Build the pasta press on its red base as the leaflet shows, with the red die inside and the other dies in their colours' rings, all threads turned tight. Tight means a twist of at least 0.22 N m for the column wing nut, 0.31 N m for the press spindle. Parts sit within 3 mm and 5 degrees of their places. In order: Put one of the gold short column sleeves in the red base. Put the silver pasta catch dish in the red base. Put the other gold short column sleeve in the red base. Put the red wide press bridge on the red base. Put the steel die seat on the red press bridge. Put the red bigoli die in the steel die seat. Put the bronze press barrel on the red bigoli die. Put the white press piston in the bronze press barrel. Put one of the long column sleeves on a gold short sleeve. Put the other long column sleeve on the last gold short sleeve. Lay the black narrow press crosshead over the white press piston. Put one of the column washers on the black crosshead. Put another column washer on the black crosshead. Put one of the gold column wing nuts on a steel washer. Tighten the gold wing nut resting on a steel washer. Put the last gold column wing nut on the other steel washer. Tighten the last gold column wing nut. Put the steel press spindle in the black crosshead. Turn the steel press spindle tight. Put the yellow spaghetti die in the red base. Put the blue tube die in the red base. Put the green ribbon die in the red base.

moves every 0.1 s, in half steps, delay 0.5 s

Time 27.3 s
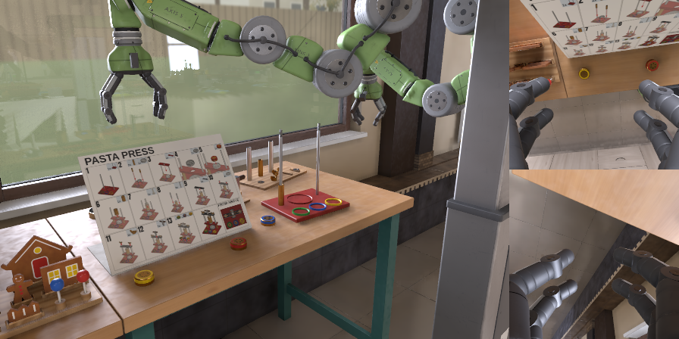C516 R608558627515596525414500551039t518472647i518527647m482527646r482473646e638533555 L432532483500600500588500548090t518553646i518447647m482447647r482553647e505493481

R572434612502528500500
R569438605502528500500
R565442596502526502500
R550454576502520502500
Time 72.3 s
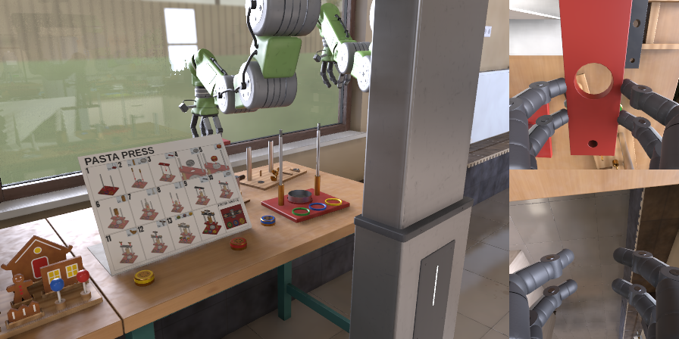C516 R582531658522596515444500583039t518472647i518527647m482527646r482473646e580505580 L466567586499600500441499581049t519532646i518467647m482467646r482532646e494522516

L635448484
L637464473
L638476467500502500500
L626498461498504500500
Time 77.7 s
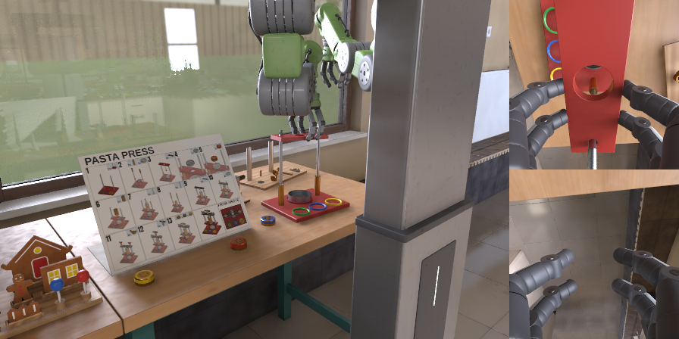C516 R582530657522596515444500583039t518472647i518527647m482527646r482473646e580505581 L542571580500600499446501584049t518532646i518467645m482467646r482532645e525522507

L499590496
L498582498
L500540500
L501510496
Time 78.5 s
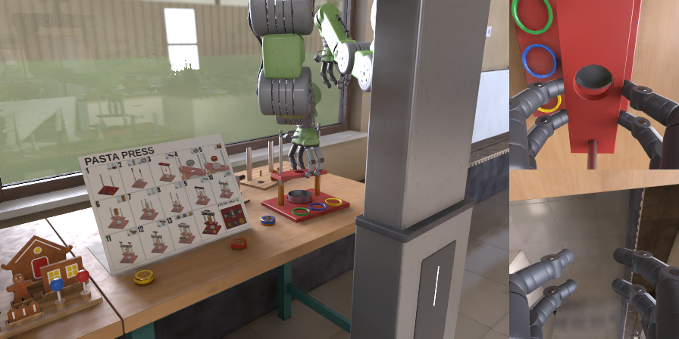C516 R582532659522596515444500583039t518472647i518527647m482527646r482473646e580505581 L542600581500600497446502584049t518531646i518466646m482466646r482531645e525533506

L500500498t500473491i500541485m500538486r500465487
Lt500490498i500517497m500516497r500485497
Lt500501500i500500501m500500501r500500501
Lt500501500i500499500m500499500r500501500
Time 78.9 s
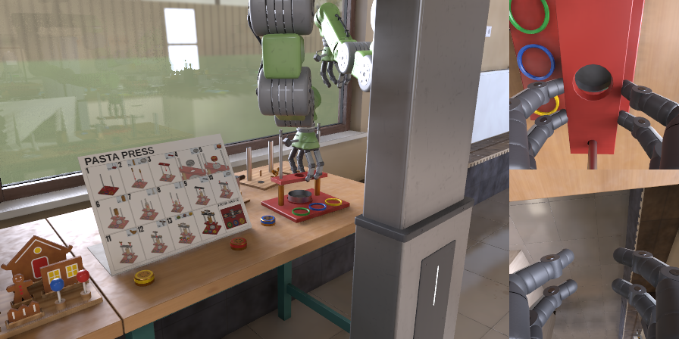C516 R582531658522596515444500583039t518472647i518527647m482527646r482473646e580505580 L542600581500600499446501584049t518531646i518466646m482466646r482531645e525533506

Lt500501499i500499499m500499500r500501500
Lt500502500i500499500m500499500r500501500
Lt500505500i500496500m500496500r500505500
Lt500508500i500493500m500493500r500509500
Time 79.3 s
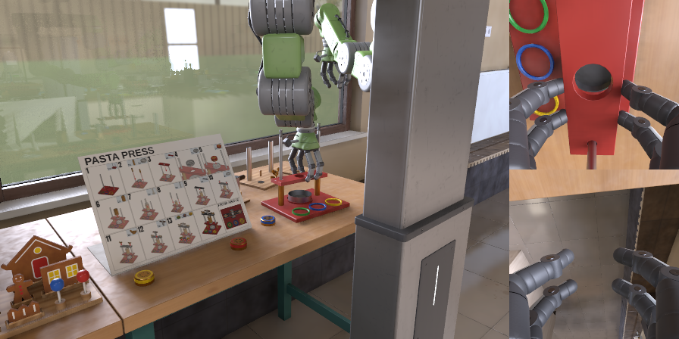C516 R582531658522596515444500583039t518472647i518527647m482527646r482473646e580505580 L542600581500600499446501584051t518532646i518465646m482466646r482532645e524533506

Lt500507501i500495500
Li500498500m500497501r500505501
L499496496
L498478498m500501500
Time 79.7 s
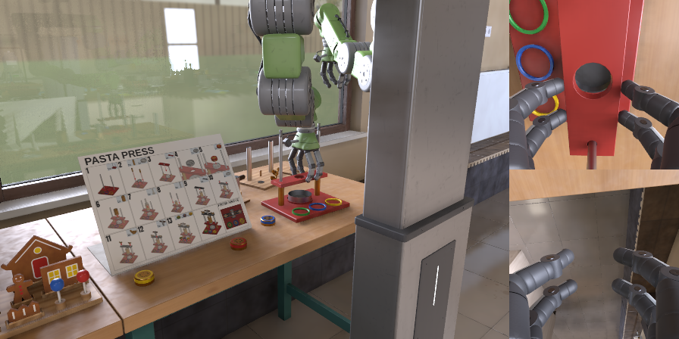C516 R582531658522596515444500583039t518472647i518527647m482527646r482473646e580505580 L542600581500600498447501585056t518534646i518462646m482463646r482534646e525533506

L498458500
L484452513
L466462531
L442474555500498500500
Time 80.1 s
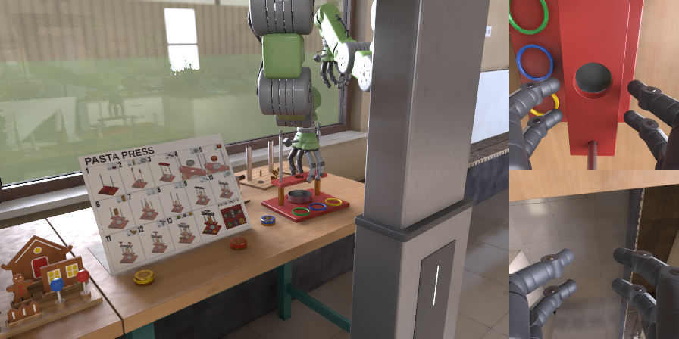C516 R582531658522596515444500583039t518472647i518527647m482527646r482473646e580505580 L542600581500600498447501585068t518542647i518458647m482457647r482542646e525533506

L423482572498492502500
L403486571500480502500
L389488556502466500500
L375494531502458500500
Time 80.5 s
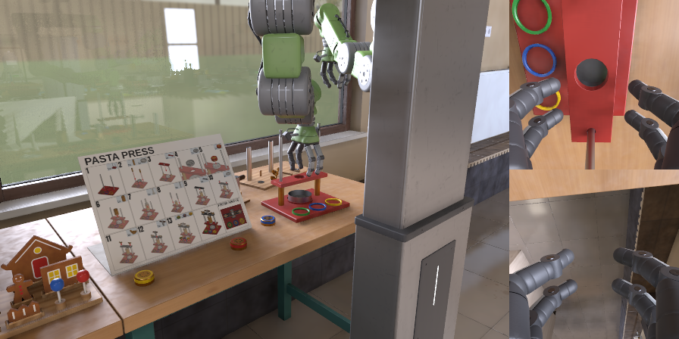C516 R582531658522596515444500583039t518472647i518527647m482527646r482473646e580505580 L540593583500600499447501585068t518542647i518458647m482458646r482542647e524529509

L368494512502456502500
L369496496502458502500
L369498486502458500500
L369500482502458500500
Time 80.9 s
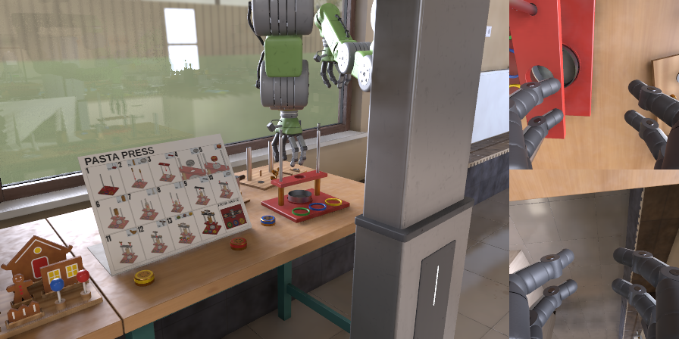C516 R582531658522596515444500583039t518472647i518527647m482527646r482473646e580505580 L523590597499600497439502579068t518542647i518458647m482458646r482542647e517521522

L371504482502458500500
L383512482504462503500
L397520482504466503500
L422522483502474502500
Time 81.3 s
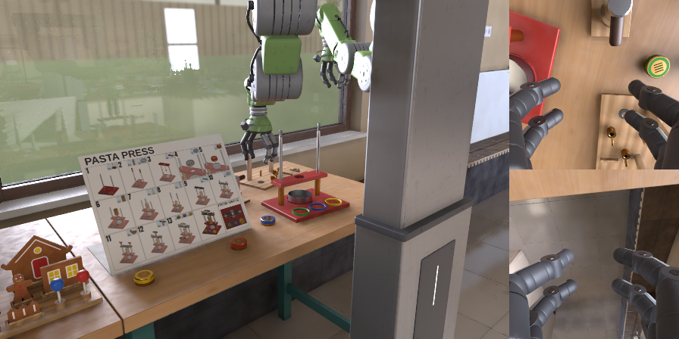C516 R582531658522596515444500583039t518472647i518527647m482527646r482473646e580505580 L496589600500600498418501557068t518542647i518458647m482458646r482542647e504518524

L444516486502480500500
L469510491
hold
hold
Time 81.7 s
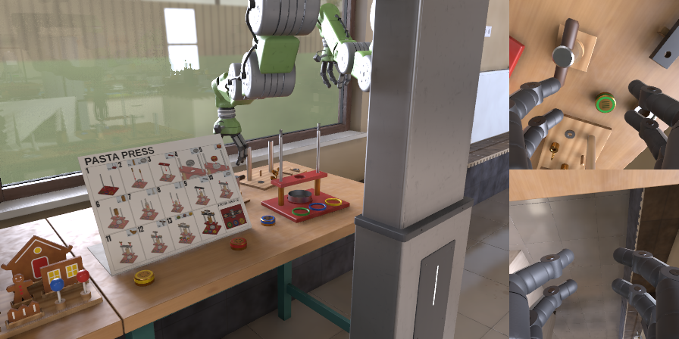C516 R582531658522596515444500583039t518472647i518527647m482527646r482473646e580505580 L471591597500600499405501532068t518542647i518458647m482458646r482542647e493518524

hold
hold
hold
L501498494
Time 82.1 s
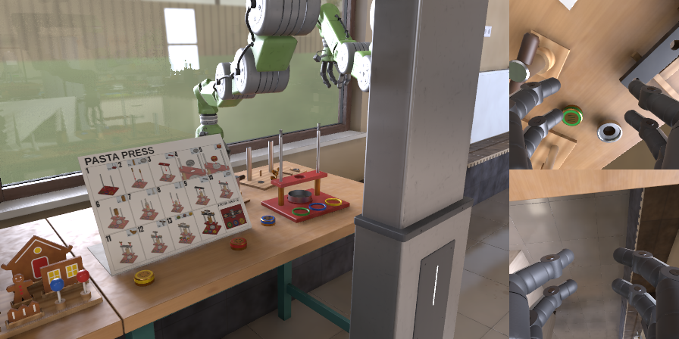C516 R582531658522596515444500583039t518472647i518527647m482527646r482473646e581505580 L461595595501600500402501520068t518542647i518458647m482458646r482542647e488517524

L501498494500498500500
L501498494
L501498494500500500500
hold
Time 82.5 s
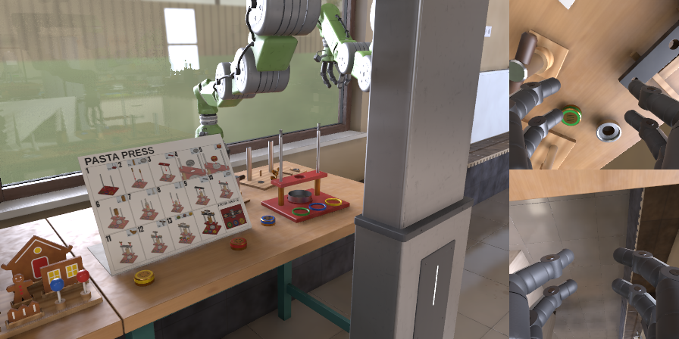C516 R582531658522596515444500583039t518472647i518527647m482527646r482473646e580505580 L461595596500600500402500520068t518542647i518458647m482458646r482542647e488517524

L501498496
B504497500
B513490499
B524481498
B533473497
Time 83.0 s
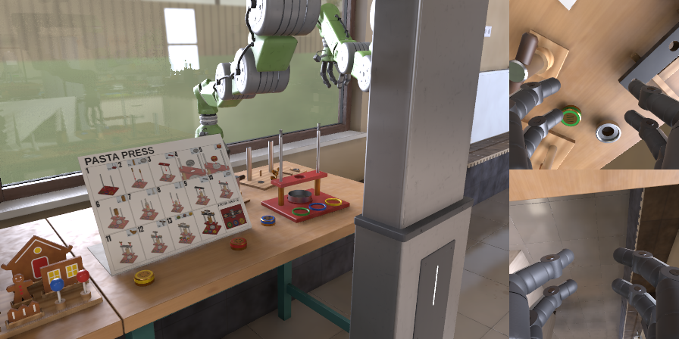C516 R582531658522596515444500583039t518472647i518527647m482527646r482473646e580505580 L461595595500600500402500520068t518542647i518458647m482458646r482542647e489517524

B540468497
B545464496
B547462496
B546463496
